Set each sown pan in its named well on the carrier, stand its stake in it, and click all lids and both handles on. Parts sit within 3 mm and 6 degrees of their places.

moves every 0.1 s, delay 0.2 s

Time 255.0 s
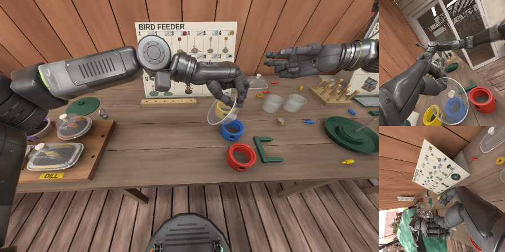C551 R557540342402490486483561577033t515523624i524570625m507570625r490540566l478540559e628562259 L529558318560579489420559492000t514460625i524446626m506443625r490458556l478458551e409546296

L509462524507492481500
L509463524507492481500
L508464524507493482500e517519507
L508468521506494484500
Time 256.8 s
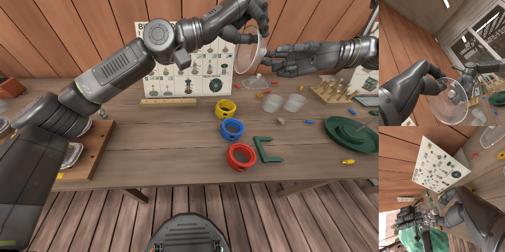C551 R551539341401490486483563576033t515523624i524570625m507570625r490540566l478540559e627562261 L538528338590542515459591493000t514460625i524446626m506443625r490458556l478458551e420560301

R489497497t500501500i500499500m500499500r499500500l501500500
Rt500508498i500495499m500496499r500500499l500500499
R498499499t499496501i501501500m500501500r500500501l500499501
Rt500498501i500499500m500499500 Lt504485495i497510496r500499499
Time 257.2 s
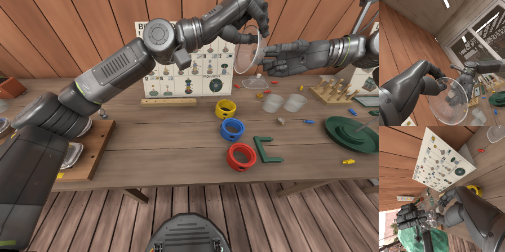C551 R546538340401491486483563576023t515529623i523567625m507567625r490540565l479540559e627562262 L538528338590542515459591493000t514460625i524446626m506443625r490458556l478458551e420560301

Rt500500502i500497501m500497501
Rt500502501i500497501
Rt500504500i500495500m500496500
Rt500505500i500494500m500495500
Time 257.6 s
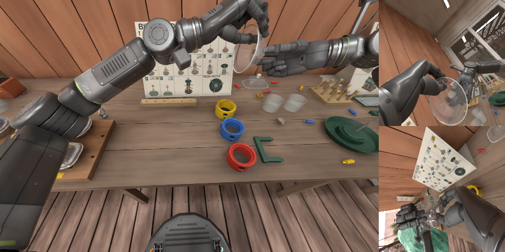C551 R546538340401491486483563576022t515529624i524565625m507566625r490540566l479539560e627562262 L538528338590542515459591493000t514460625i524446626m506444625r490457556l478458551e420560301

Rt500505500i500494500m500495500
Rt500505500i500499500m499500500
Rt501508497i499496498m500497498r500500499l500501499
Rt502516494i498492496m499493496r500500497l501501498
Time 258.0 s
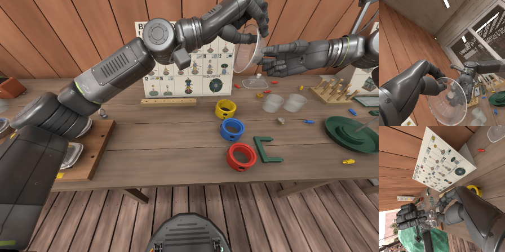C551 R546538340401491486483563576014t515532625i524560626m507561626r490540566l479539560e627562262 L538528338590542515459591493000t514460625i523446626m506444625r490457556l478458550e420560301

Rt503521491i498488495m500489495l501500497 Lt505484494
Rt502520492i498489496r500500497l501500497
Rt502517494i498491497m500492497r500500497
Rr500500497l500500498
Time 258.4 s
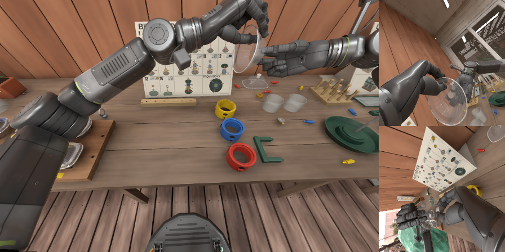C551 R546538340401490486483563576010t515534624i524559625m506560625r490540563l479539557e627562262 L538528338590542515459591493000t514460625i523446626m506444625r490457556l478458550e420560301

Rr500500497l500500498
Rr500500497l500500498
hold
Rr500501498l500501498 Lt503492497i499505498m500503498
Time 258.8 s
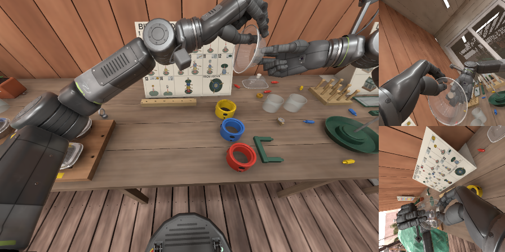C551 R546538340401490486483563576010t515534624i523559625m506560625r490540560l479539554e627562262 L538528338590542515459591493000t514460625i523446626m506444625r490457556l478458550e420560301

Lt500499500i500501500m500501500
Rt501513496i499493498m499494498l500501498 Lt500501500i500499500m500499500
Rr499501499l500501499 Lt500501500i500498500m500498500
Rm500494497l500501499 Lt500501500i500497500m500497500
Rr499501499l500501499 Lt500502500i500497500m500497500
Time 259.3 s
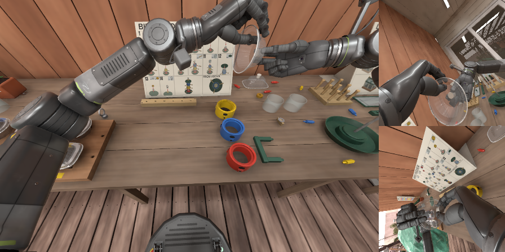C551 R546538340401491486483563576011t515534624i524559625m506560625r491541557l478541552e627562262 L538528338590542515459591493003t513462625i524445626m506443625r490457556l478458550e420560301

Lt501509499i500492500m500492500r500501504l500501503
Lt502516499i500488500m500487500
Rr500502499 Lt502513499i500488499r500502507l501502506
Lt501507500m500495500r500501504l500501503
